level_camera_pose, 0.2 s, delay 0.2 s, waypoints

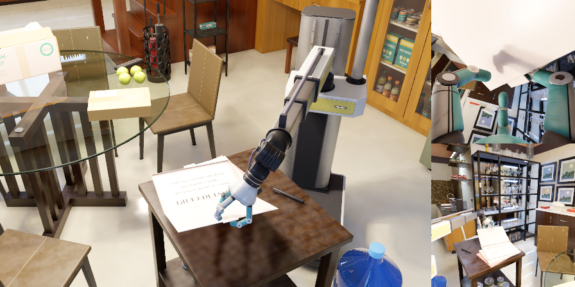R 29 908 947, -55 81 -21, 28 -6 -96, 45, tips 0 -31 133, 26 15 133, -26 15 132. Camera 1058, 0 55 83, 100 -1 0
R507727487445581479528494404045t500500500i500500500m500500500

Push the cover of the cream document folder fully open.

R508730484450586491531508405045t500501500
